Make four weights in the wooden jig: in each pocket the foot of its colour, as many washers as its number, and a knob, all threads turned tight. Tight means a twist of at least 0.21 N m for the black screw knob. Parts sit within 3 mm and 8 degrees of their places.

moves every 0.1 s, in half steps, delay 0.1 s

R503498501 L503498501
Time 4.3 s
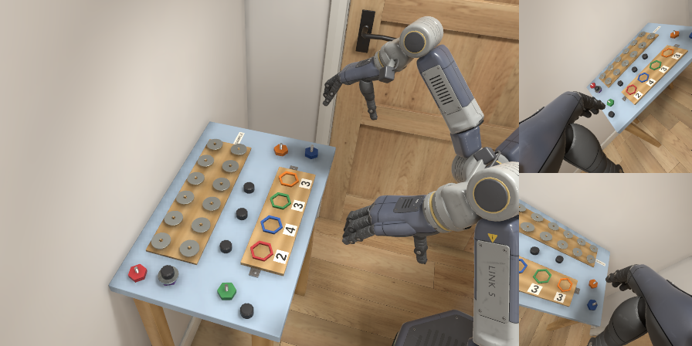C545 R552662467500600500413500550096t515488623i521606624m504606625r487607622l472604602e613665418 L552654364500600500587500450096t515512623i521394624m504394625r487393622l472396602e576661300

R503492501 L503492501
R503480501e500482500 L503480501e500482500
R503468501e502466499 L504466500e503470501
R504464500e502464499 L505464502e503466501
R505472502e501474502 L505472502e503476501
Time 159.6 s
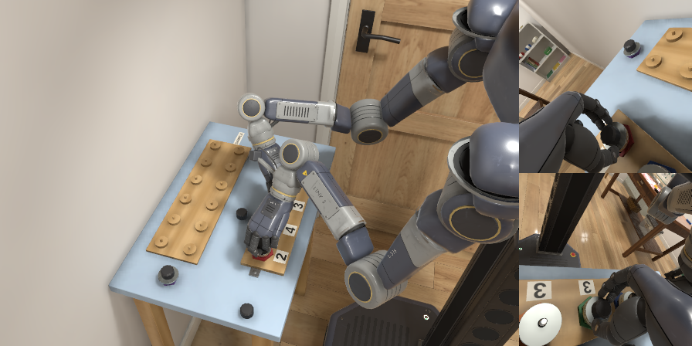C545 R512717451500600500557500418032t515523624i524570626m506570625r490540566l479539559e567680475 L500718411500600500560500580032t515477624i523429625m506430626r490460566l479461559e555690369

hold
R502500500
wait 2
Rt500503500i500497500m500498501 Lt500498500i500502500m500503499
Rt500511500i500488500m500490501 Lt500490500i500510500m500512499
R501500498t500511500m500488500 Lt500489500i500511500m500511500
Rt501507498i499496499m500497498r500501499 Lt500499500i500501500m500499500
Rt502520493i498493496m500493495r500501498l500501498 L502500500t501489496i499502498m499503497r500499498l500499499
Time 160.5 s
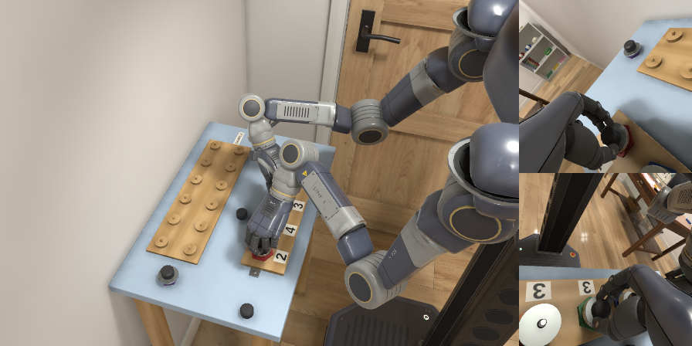C545 R512717451500600500557500418023t515526626i525564627m506565627r490540566l479539559e567680475 L499718411500600500560500580024t515473625i524434626m507435627r490460566l479461559e555690369

Rt504532486i497488494m499488493r500500497l501500497 Lt503476491i498508496m499509494r500500497l500500498
R502500500500502500500t503533486i497485494m499486493r500500497l501501497 L500500500500502500500t504470488i498513495m499514493l501500497
R503498497500528500500t503532486i497483494m499484493r500500497l501501497 L501500498500530500500t503476491i499512496m500512495r500500497l501500497
R503500497500562500500t503531487r500500497 L501502498500566502500t503475491i499514496m500514495r500500497
R501502498500580500500r500500497l500500498 L501504498500584502500t503473490i498514496r500500497l501500497
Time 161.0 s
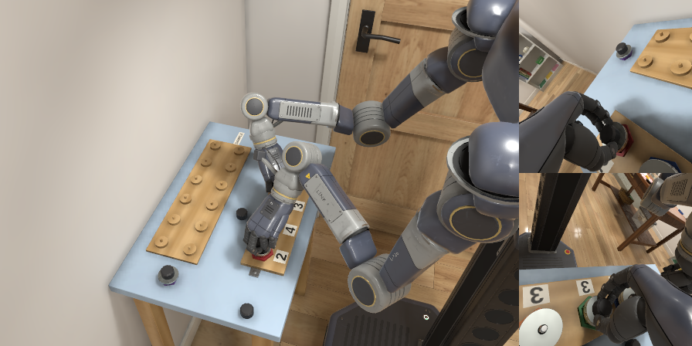C545 R512718451500600500544500410021t515530624i524565625m506566625r490540562l479540556e569681475 L499719411501600500573500568021t515471623i524434625m506435624r490460562l479461556e557691367

R501502498500584500500r500500497l500500498 L501504498500588500500t503470488i498516495m499515494r500500497l500500498
R500504498500584500500 L500506500500588500500l500500498
R500504498500584502500r500501497l500501498 L500508500500588500500r500499497l500499498
R500504498500584502500 L501506498500588500500
R500504498500584500500 L501506498502588500500
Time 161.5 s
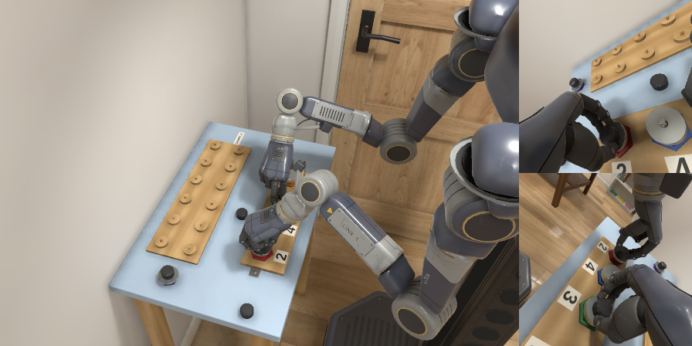C545 R512718451500600500466500406021t514530624i524565625m506566625r490541558l479541553e587691469 L499719411500600499600500493021t515471624i524434625m505435624r491460558l479460553e576695357

R500504498500584500500m500485494r499501499l500501498 L502506500502588500500r499499499l500499499
R500504498502584500500 L502506500500588500500
R500504498502584500500 L500506500500588500500
R500504498502584501500r500501499 L500506500500590500500r500499499l500499499
R500504498502584501500 L502506500502590500500
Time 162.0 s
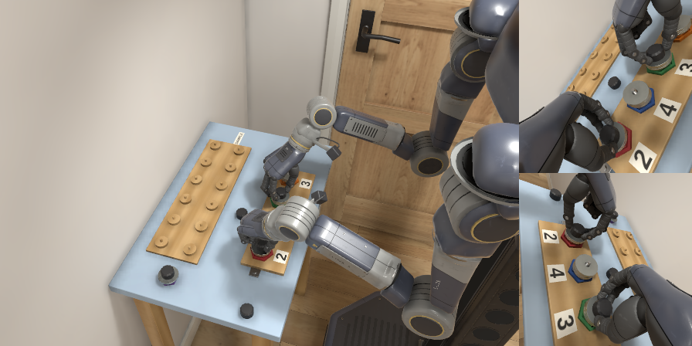C545 R512718451501600500409500459021t513530624i524565625m506566625r490542557l478542551e604695462 L499719411500600499562500422021t515471624i524434625m505436624r490459557l479459552e579695357

R500504500500584500500 L502504500501590498500
R500504500500584500500t507532487r500501500 L502504500500590498500
R500504500502584500500 L502504501500590498500
R500504500502584500500 L502504501500588498500t499470488m501513494r500499499
R500504502502586500500t511532486i497485495 L504504501500590498500
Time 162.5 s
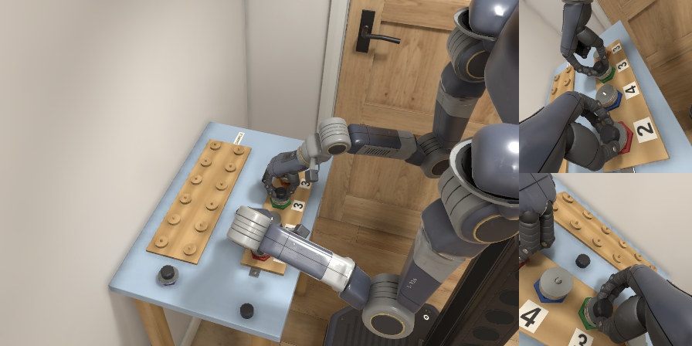C545 R512718450500600499407500536020t510530623i524563625m507566625r490543556l478542550e609695461 L499719411499600500484500401020t519470624i524434625m504437624r490458556l478458551e559692356

R501504504502586500500 L506502501500590498500
R503504503501584498500t514532487i498488496m498483493 L508502498498588499500
R505502503501558498500 L508500498498560499500t494471488i497517495m501511496
R507502504503526497500t517532486m498482492 L509500496497526497500
L509500496t490472488i497518494
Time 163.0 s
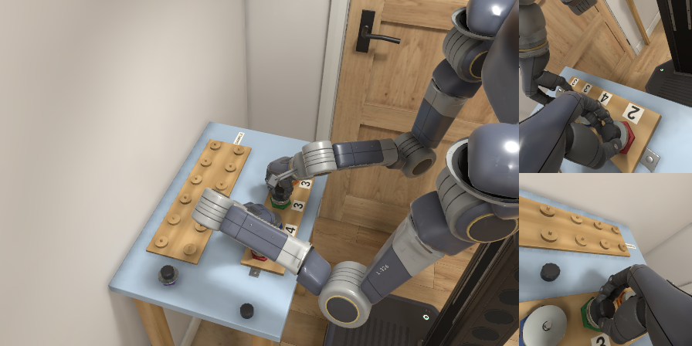C545 R511718450499600500446500584018t506530623i524559624m506567625r490543556l478542550e594693460 L498719411499600501426500432018t523469623i524433625m504438624r490457556l478458551e540684358

Rt519533486i497491497 L509502496498504499500
Lt489472488
Rt520532486m499481492 L509502496498504499500
L509502496498520499500t487472487
L509502496496540499500
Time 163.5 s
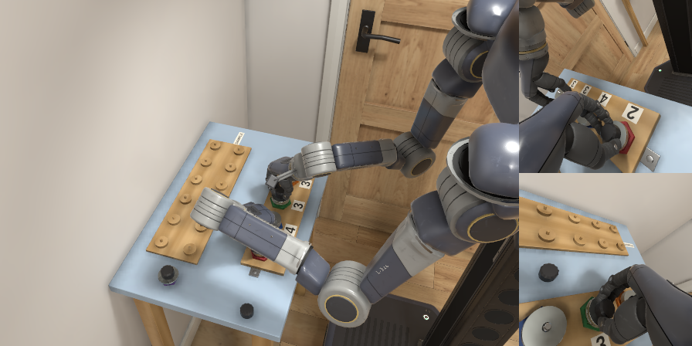C545 R511718450499600500447499585018t508531623i524560624m506567625r490543556l478542550e594693459 L498719411499600502424501434018t522469624i523433625m504439624r490457556l478458551e540684358

Rt519533485i497489496 L509502496496534499500
Lt486472487
hold
Rt513532486
R502498500500500500500 L504498499500500500500
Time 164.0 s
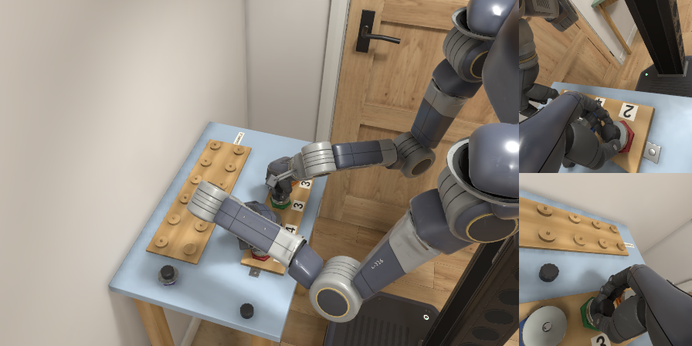C545 R511718450499600500447499585010t524537622i523558623m505566625r490543556l478542550e594693459 L498719411499600502415500448019t521469623i523433625m504438624r490457556l478458551e536682359

Rt492514495i499493498m501486495
R507504496t491511495
Rt491512495i499491497
Rt492513493i499490496m499489495
Ri499489496
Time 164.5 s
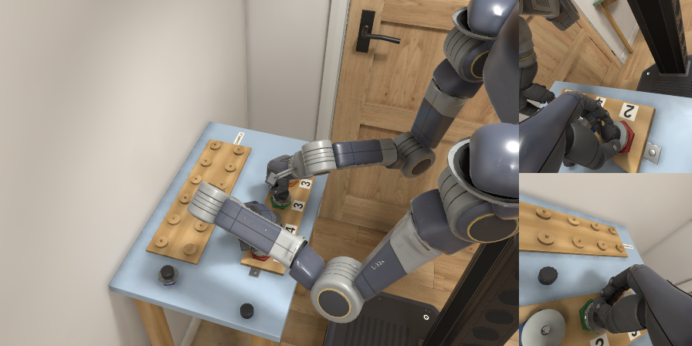C545 R511717450498600500447499585000t528551618i522555623m506557623r490543556l478542550e593693459 L498719411499600502416500446019t521469624i523433625m504438624r490457556l478458551e536682359

R508508498t494510495i499491497m499490496l500500501 Lt491484494i499510497m501506497
R510510500501502496500t493495501i500502500m501499499r500499502l500500503 L508500498496506499500t499499500i500501500m500501500
R512510499t491477505i501515503m501511502r500498506l501498506 L507500496495508497500t500501500i500499500m500499500
R512510499t490469506i501520504m501515502r500498509l501498505 L507500496t500502500i500497500m500497500
Rt489467506i501520504m500516502r500498507l500499503 Lt499503500i500496500m500495501
